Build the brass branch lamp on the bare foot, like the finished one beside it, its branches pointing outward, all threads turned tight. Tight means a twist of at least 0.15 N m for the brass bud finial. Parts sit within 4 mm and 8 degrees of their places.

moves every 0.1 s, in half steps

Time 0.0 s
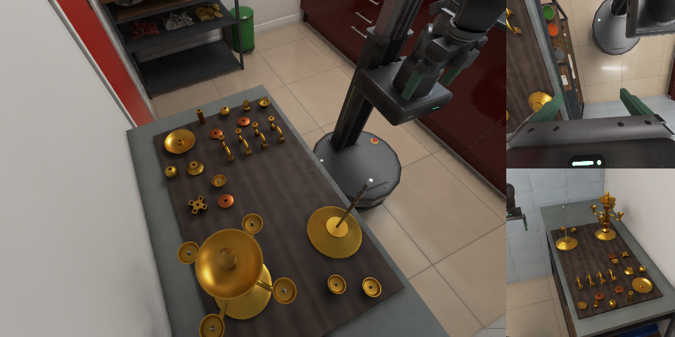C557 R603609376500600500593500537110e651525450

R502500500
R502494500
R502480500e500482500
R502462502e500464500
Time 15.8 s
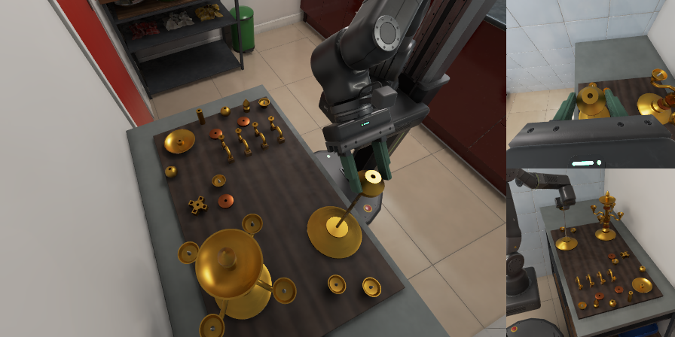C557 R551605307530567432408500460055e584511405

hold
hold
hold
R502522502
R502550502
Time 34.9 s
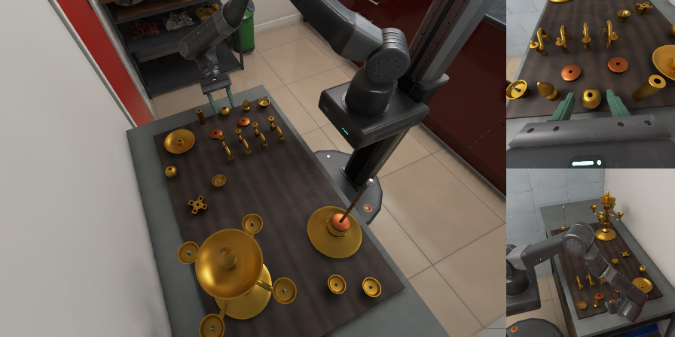C557 R466673428531567432409500459060e504562443

R505516493
hold
hold
R502498498500500500460
R502498498500500500460
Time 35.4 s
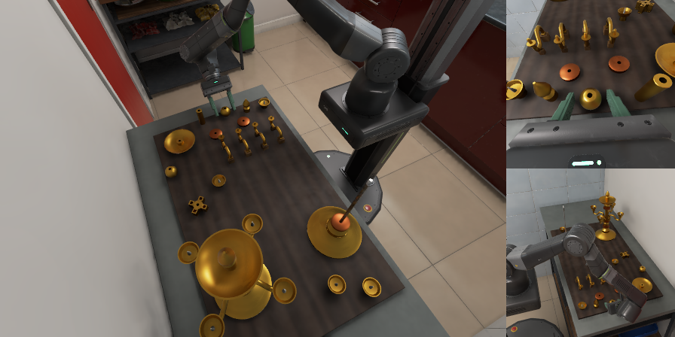C557 R466674427531567432409500459060e503563442

R502498498500500500460
hold
R504498500500500500460
R502498500500500500490
R502498500500500500490
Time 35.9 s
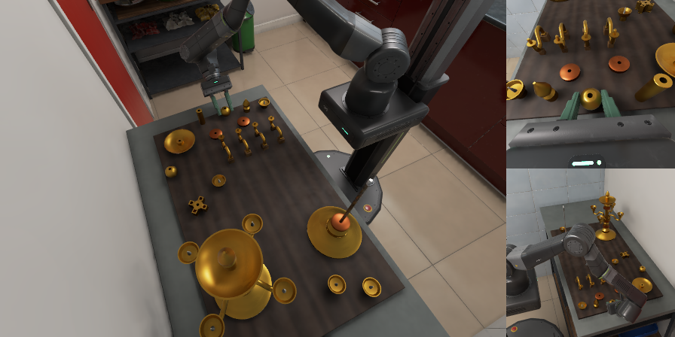C557 R466674427531566432409500459039e503563442

R502498498500500502490
hold
R502498498500500500500
hold
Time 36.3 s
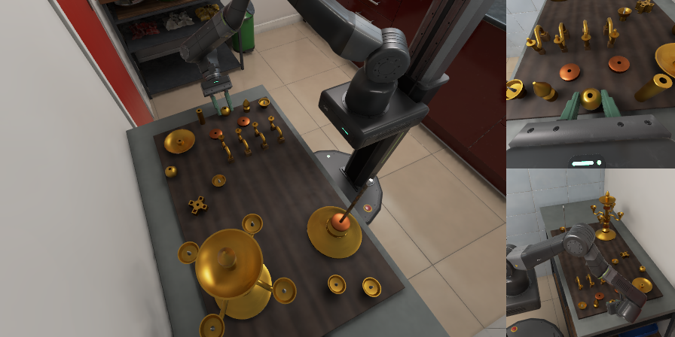C557 R466674427531567432409500459039e503563442

hold
hold
R507472495
R514448484
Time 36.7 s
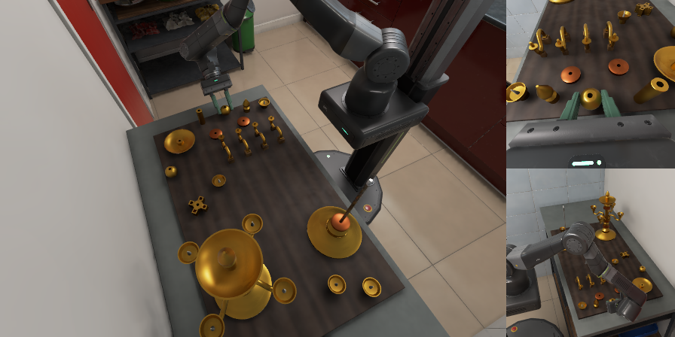C557 R467671426531567432409500459039e504561442

R533434458
R550432434
R560434419
R565440415
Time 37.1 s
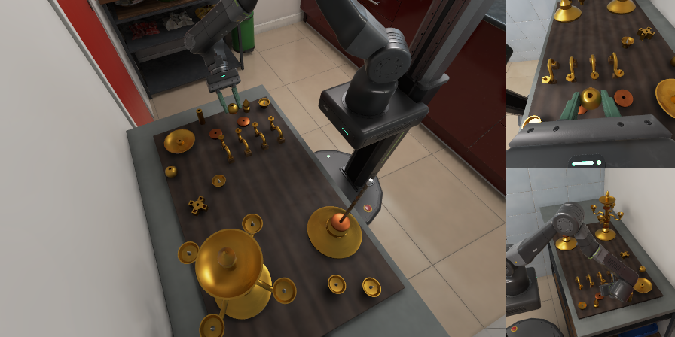C557 R478657411530567432409500459039e514546434

R567442413
R567442413
R565442413
R565442413
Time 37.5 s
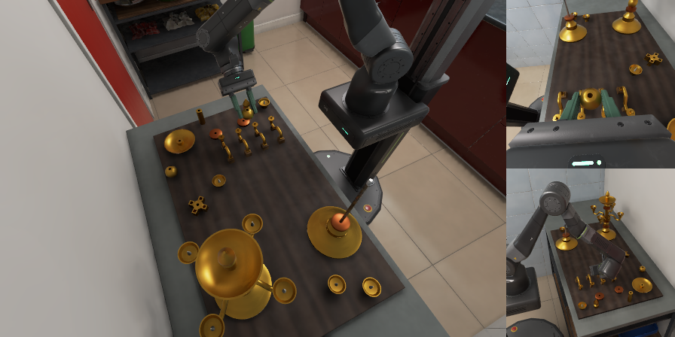C557 R492645392530567432409500459039e528532423

R565442411
R567442411
R567442413500502500500
R565442413
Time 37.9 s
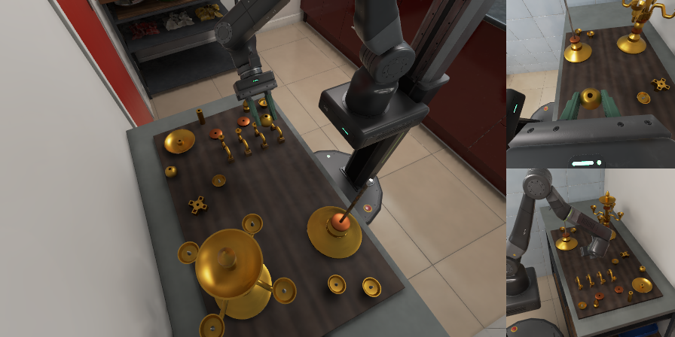C557 R506632373530567432408500460039e546521415

R565442413
R565442415
R565442415
R565442413
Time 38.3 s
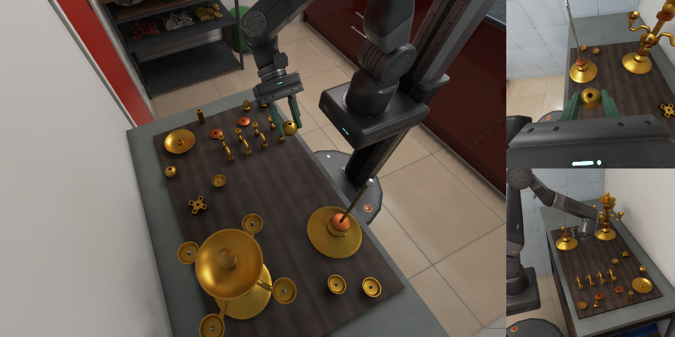C557 R520620354530567432408500460039e565514411

R565442413
R565442413
R563442415
R563442415
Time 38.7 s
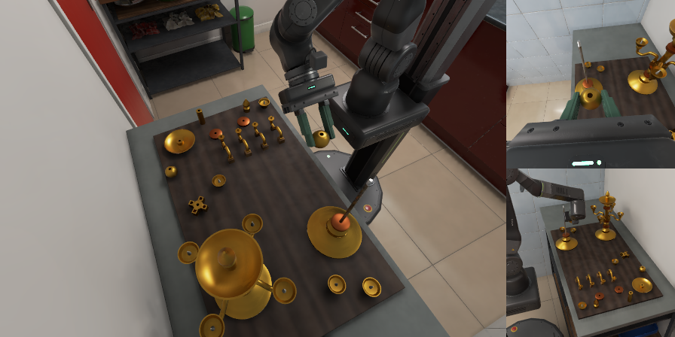C557 R535608334530567432408500460039e580510412

R560444417
R556448420
R544458439
R529470459
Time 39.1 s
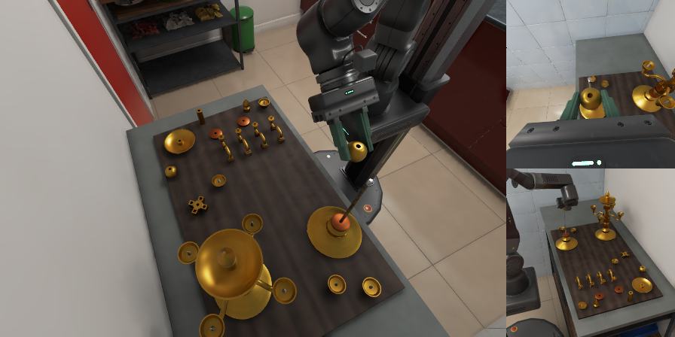C557 R546598319530567432408500460039e587509414

R512484481
hold
hold
R500500502
hold
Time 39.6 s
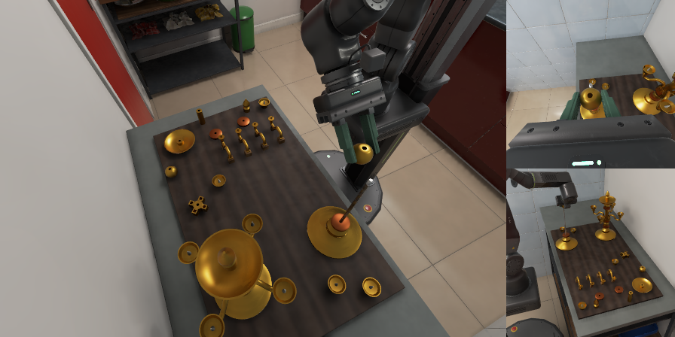C557 R547597317530567432408500460039e588509414

R500500502
R500500504
R500500504
hold
hold
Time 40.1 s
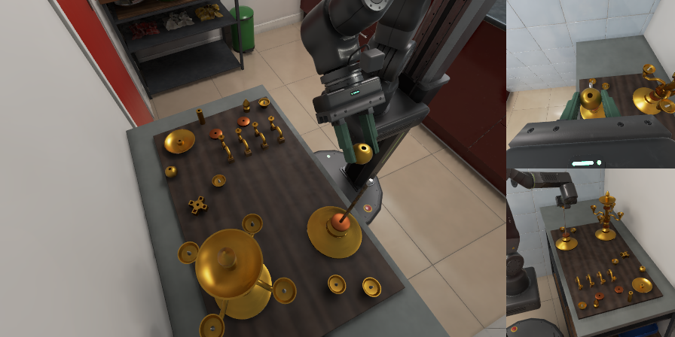C557 R547597318530567432408500460039e588509414

R508500483
R515500463
R517500456
R517500462
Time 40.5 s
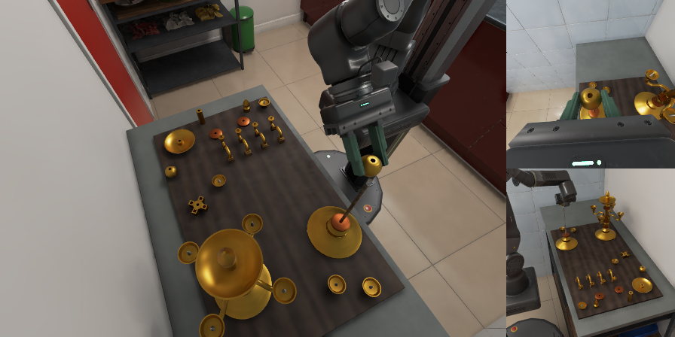C557 R550597310530567432408500460039e586510411

R513508475
R507518489
R502520498
R500520502
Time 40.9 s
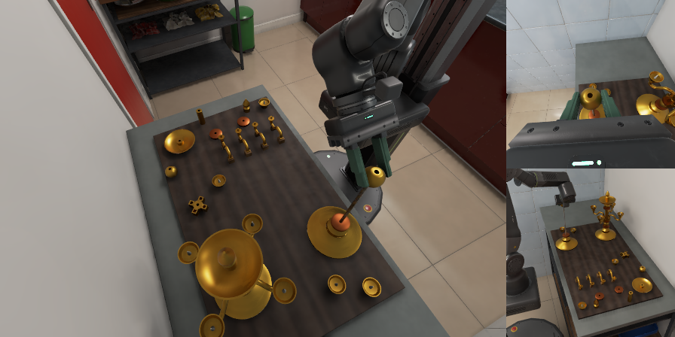C557 R551601307530567432408500460039e585510407

R500518502
R500514502
R500508502
hold
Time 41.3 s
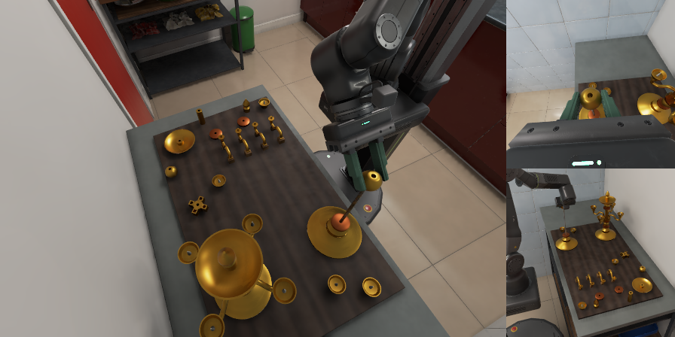C557 R551604307530567432408500460039e584511406

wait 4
R500496504
hold
hold
hold
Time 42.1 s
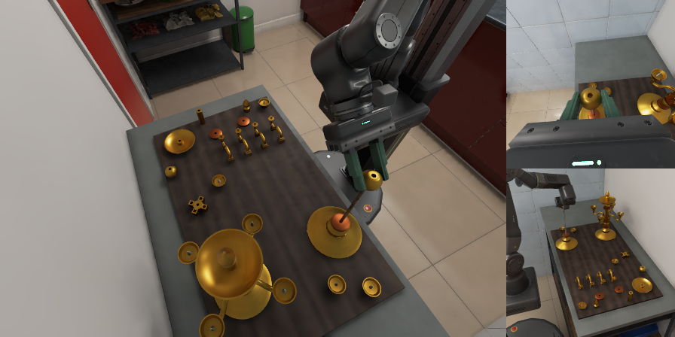C557 R551604307530567432408500460039e584511406

R500522502
R500550502
R500574502
R500588502
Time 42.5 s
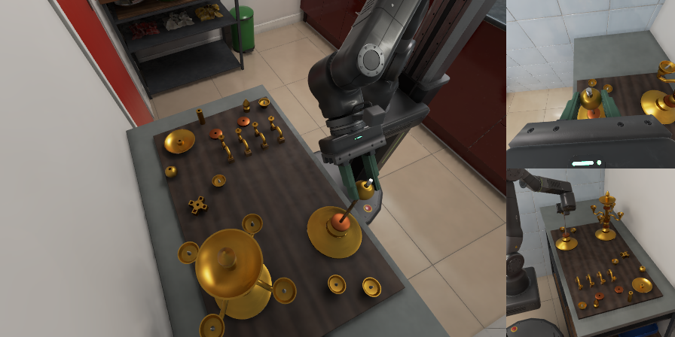C557 R551617307530567432408500460039e580512400

R500596502
R500598502
R500596502
R500594502
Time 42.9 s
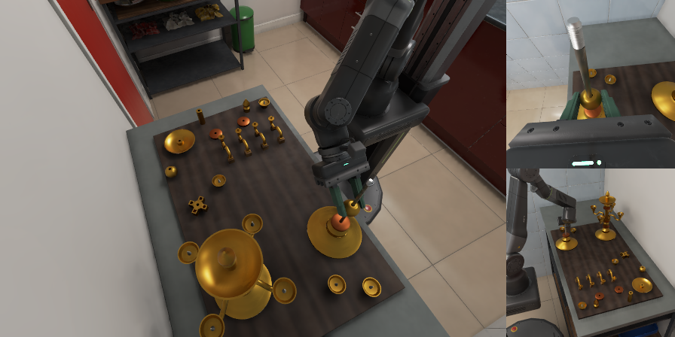C557 R551638307530567432408500460039e569518387

R500584504
R500568504
R502546502
R502530502500502500517
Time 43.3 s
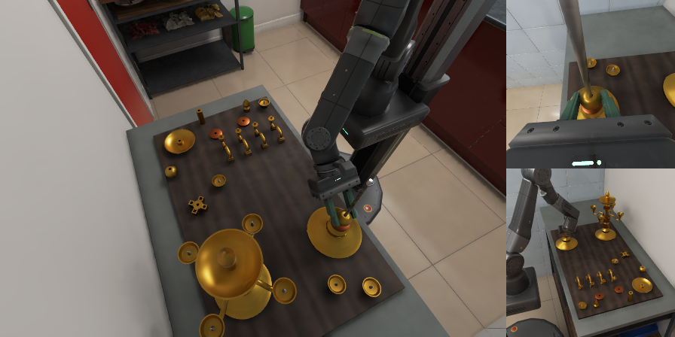C557 R551652307530567432408500460039e560526376

R500514504
hold
hold
R502498502
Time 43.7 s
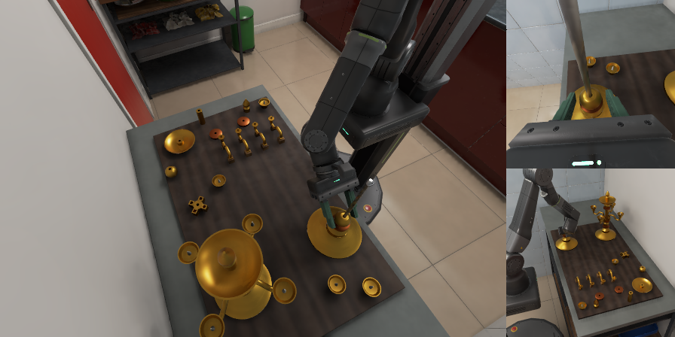C557 R551654307529567432408500460056e559527375

hold
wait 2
R491490525
R478484552
R459486572500506500500
